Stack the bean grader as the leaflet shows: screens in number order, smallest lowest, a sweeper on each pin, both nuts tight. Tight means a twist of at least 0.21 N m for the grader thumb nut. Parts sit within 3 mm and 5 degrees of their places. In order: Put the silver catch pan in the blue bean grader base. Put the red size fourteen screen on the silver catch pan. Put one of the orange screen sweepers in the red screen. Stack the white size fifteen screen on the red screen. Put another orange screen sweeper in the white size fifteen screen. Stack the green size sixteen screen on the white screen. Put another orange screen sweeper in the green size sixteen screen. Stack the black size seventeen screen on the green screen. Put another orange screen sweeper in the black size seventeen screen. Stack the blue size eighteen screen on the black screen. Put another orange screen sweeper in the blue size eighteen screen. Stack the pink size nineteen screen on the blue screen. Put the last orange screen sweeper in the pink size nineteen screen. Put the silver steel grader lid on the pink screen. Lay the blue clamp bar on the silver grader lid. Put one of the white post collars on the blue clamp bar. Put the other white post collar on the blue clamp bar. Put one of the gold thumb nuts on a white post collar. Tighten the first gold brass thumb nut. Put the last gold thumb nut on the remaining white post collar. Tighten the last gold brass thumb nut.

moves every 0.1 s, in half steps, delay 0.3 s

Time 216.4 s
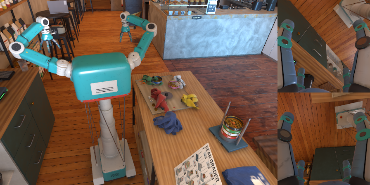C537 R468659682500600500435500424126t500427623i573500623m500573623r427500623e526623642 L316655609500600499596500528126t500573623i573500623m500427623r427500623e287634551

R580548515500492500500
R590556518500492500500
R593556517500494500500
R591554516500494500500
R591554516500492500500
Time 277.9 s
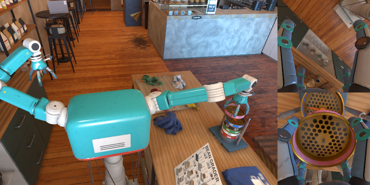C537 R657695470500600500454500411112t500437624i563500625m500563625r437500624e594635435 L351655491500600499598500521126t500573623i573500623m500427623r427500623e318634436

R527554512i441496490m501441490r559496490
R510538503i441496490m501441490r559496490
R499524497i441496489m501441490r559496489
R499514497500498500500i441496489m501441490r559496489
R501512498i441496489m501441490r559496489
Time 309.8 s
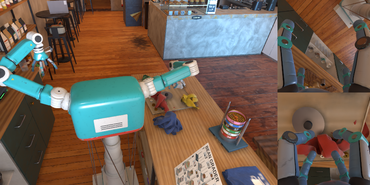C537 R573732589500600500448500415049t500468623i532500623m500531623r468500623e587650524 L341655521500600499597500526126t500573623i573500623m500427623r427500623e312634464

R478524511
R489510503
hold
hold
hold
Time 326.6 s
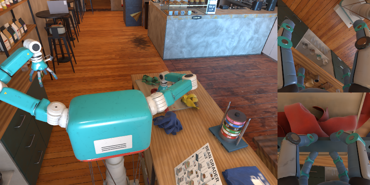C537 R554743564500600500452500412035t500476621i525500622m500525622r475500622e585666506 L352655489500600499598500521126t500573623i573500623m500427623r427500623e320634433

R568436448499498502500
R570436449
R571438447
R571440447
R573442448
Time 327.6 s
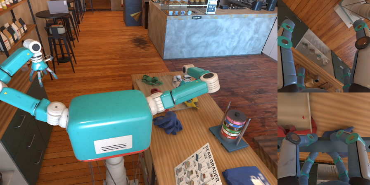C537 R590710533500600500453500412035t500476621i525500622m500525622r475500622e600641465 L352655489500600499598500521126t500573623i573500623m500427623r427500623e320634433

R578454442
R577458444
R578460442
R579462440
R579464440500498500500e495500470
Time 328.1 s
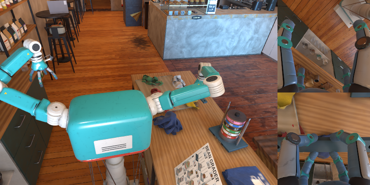C537 R611698517500600500454500411035t500476621i525500622m500525622r475500622e598635448 L352655489500600499598500521126t500573623i573500623m500427623r427500623e321635433

R579466440e499504477
R580470438e499502484
R579476436e499502488
R577482432e500506491
R576490429
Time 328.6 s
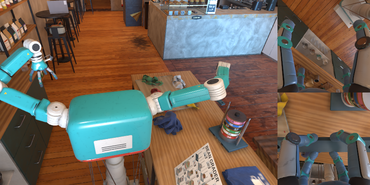C537 R633689500500600500455500411035t500476621i525500622m500525622r475500622e596633439 L352655489500600499598500521126t500573623i573500623m500427623r427500623e320634433

R573498430
R570502428500498500500
R559502436
R542500454
R524498476
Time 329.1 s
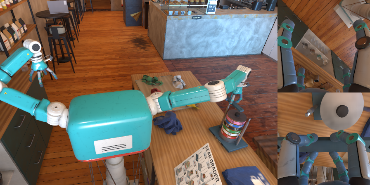C537 R654687481500600500455500411035t500476621i525500621m500525622r475500622e597635437 L352655489500600499598500521126t500573623i573500623m500427623r427500623e320634433

R509498491
hold
hold
R512506504
R524516510
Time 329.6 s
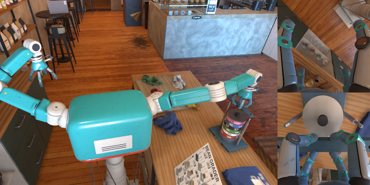C537 R662687472500600500455500411035t500476621i525500622m500525622r475500622e598637439 L352655489500600499598500521126t500573623i573500623m500427623r427500623e320634433

R525526513
R519528510
R510522503501500498500
R503516499
R499512497
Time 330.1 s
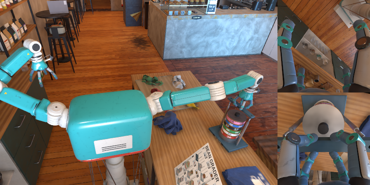C537 R667692474500600500455500411035t500476621i525500621m500525622r475500622e600640445 L352655489500600499598500521126t500573623i573500623m500427623r427500623e320634433

R500508500
R500504500
hold
hold
hold
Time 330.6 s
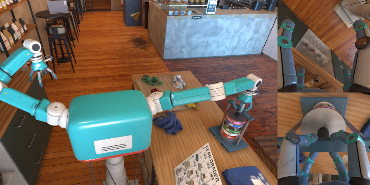C537 R667697474500600500455500411036t500476621i525500621m500525622r475500622e601642446 L352655489500600499598500521126t500573623i573500623m500427623r427500623e320634433

R500510500
R500524500
R500528500
R500526500
R500522500
R501518498
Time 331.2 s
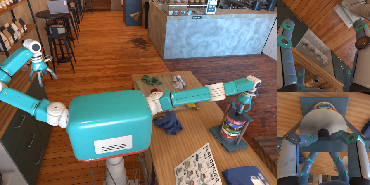C537 R667700474500600500455500411035t500476621i525500621m500525622r475500622e601643445 L352655489500600499598500521126t500573623i573500623m500427623r427500623e320634433

hold
hold
hold
R500500500t500521489i468500481m499468481r533500480
Rt500507497i488500495m500488495r513500495
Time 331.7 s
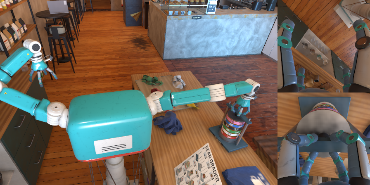C537 R667705474500600501455501411035t500476621i525500621m500525622r475500622e601644445 L352655489500600499598500521126t500573623i573500623m500427623r427500623e320634433

Rt500499500i501500500m500501500r499500500
Rt500498500i502500500m500502500r498500500
Rt500498500i503500500m500503500r497500500
Rt500497500i504500500m500504500r497500500
Rt500487501i513500501m500513501r487500501
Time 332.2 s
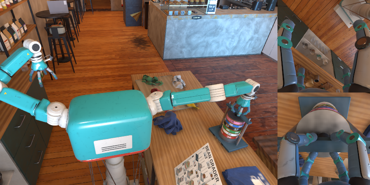C537 R667705474500600500455501411039t500474622i526500622m500527622r473500622e601644445 L352655489500600499598500521126t500573623i573500623m500427623r427500623e320634433

Rt500484501i513500501m500514501r485500501
Rt500490501i509500501m500509501r490500501
Rr496500500
R500494500t500501500
R501478498e502502496
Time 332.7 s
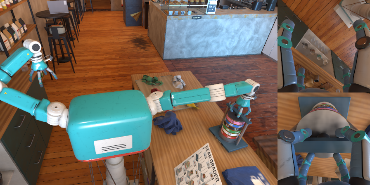C537 R667705474500600500455500411066t500460623i538500623m500539623r461500623e601644445 L352655489500600499598500521126t500573623i573500623m500427623r427500623e320634433

R501460498
R501454498
R501456498
R500472500
hold
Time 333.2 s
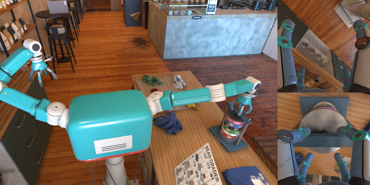C537 R667699474500600500455500411068t500459623i540500623m500541623r459500623e601643445 L352655489500600499598500521126t500573623i573500623m500427623r427500623e320634433

hold
hold
R489492508500498500500t500508500i492500500m500492500r508500500
R475486518499494502500t500512500i488500500m500488500r512500500
R451484533499486502500t500512500i488500500m500488500r512500500
R430484551500480500500t500503500i494500499m500494499r506500499
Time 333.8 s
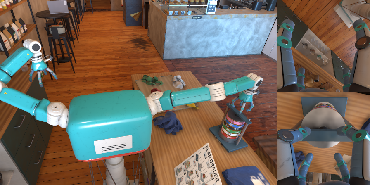C537 R667695474500600500455500411068t500459623i540500623m500541623r459500623e601642445 L352655489500600499598500521126t500573623i573500623m500427623r427500623e320634433

R419484559500480500500t500514495i479500492m500478492r522500492
R415484562500480500500t500503499i495500498m500494498r506500498e491488479
R415490562500480500500t500513495i482500493m500482493r518500493e494494486
R414496561502480501500t500495503i508500504m500508504r492500504e497496494
R413504558502476501500m500509504
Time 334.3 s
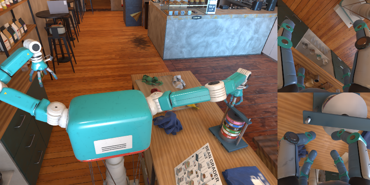C537 R653691485500600500468500405038t500473622i525500621m500525622r474500622e598637439 L352655489500600499598500521126t500573623i573500623m500427623r427500623e320634433

R414510556500474500500
R414516556499474502500
R414520556501476503500
R415520554502478501500
R413518553500476500500
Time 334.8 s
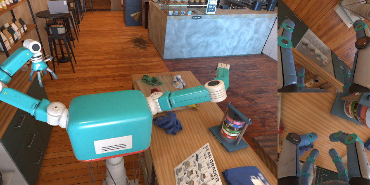C537 R629692502501600500489500401037t500474623i525500623m500525623r475500623e597635438 L352655489500600499598500521126t500573623i573500623m500427623r427500623e320634433

R413520553500476500500
R413520553500478500500
R415520554500478500500
R415524554502478501500
R415528550501478503500
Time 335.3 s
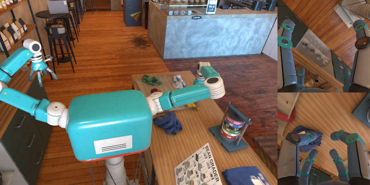C537 R605698518500600500512500401040t500473623i526500623m500526623r473500623e599636447 L352655489500600499598500521126t500573623i573500623m500427623r427500623e320634433

R414532547500478500500
R415538545500476500500
R416542544502476501500
R417544542502478501500
R417544542500478500500e480528580
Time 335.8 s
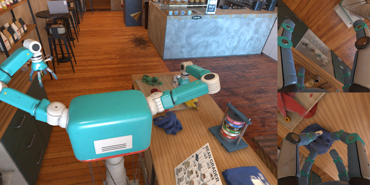C537 R581706533500600500533500406040t500473623i526500623m500527623r473500623e600641465 L352655489500600499598500521126t500573623i573500623m500427623r427500623e320634433

R417546542500476500500
R417544542502476501500
R418546540500478500500
R417546542500478500500
R417546542502478501500
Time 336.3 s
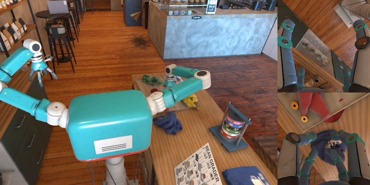C537 R557719546500600500553500415040t500473623i526500623m500527623r473500623e596649487 L352655489500600499598500521126t500573623i573500623m500427623r427500623e320634433

R419544541502476501500
R428540541500476500500
R437538546500476500500
R444540559502478501500
R453542572502480501500
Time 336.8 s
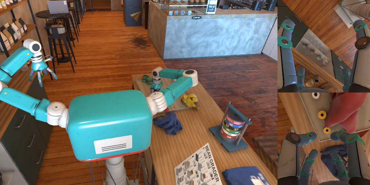C537 R534732558500600500571500429040t500473623i526500623m500527623r473500623e583660508 L352655489500600499598500521126t500573623i573500623m500427623r427500623e320634433

R472540583502478501500
R494534585502478501500
R507522567502484501500
R513510543503490499500
R512502520
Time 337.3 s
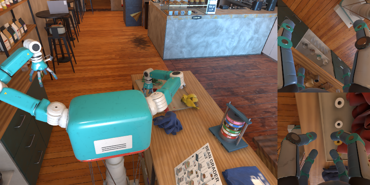C537 R521744576500600499584500446040t500473623i526500623m500527623r473500623e565671522 L352655489500600499598500521126t500573623i573500623m500427623r427500623e320634433

hold
hold
hold
R500496500
R500498500
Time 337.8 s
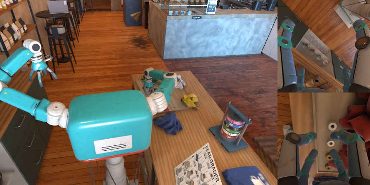C537 R523748586500600500588500453040t500473623i526500623m500527623r473500623e557675525 L352655489500600499598500521126t500573623i573500623m500427623r427500623e320634433

R506506506
R513520514
R518536521
R521550525
R515552515
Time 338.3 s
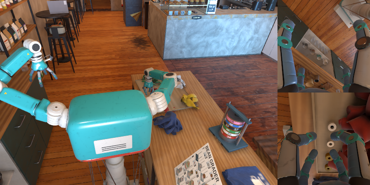C537 R524749587500600500588500453040t500473623i526500623m500527623r473500623e556676526 L352655489500600499598500521126t500573623i573500623m500427623r427500623e320634433

R506544506
R503532499500500500500
R501520498
hold
R500500500
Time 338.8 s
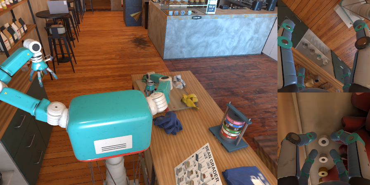C537 R528762592500600500588500453040t500473623i526500623m500527623r473500623e549684527 L352655489500600499598500521126t500573623i573500623m500427623r427500623e320634433

hold
hold
hold
hold
Rt500509500i492500500m500491500r509500500
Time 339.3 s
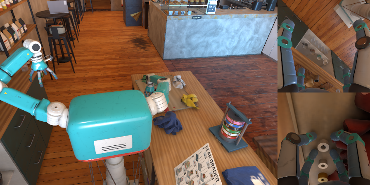C537 R528765592500600500588500453040t500473623i526500623m500527623r473500623e547686527 L352655489500600499598500521126t500573623i573500623m500427623r427500623e320634433

Rt500508499i493500499m500493499r507500499
Rt500515494i480500491m500479491r521500491
Rt500505500i495500500m500495500r506500500
Ri499500502m500499502
Rt500507497i489500495m500489495r512500495
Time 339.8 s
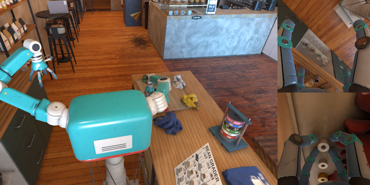C537 R528765592500600500588500453029t500479623i522500623m500522623r478500623e547686527 L352655489500600499598500521126t500573623i573500623m500427623r427500623e320634433

Rt500520486i471500479m500471478r529500478
Rt500525480i465500469m500465469r535500469
R501488498t500523482i467500472m500467472r533500471
R501468498t500524481i466500470m500466470r534500469
R493444492500502500500
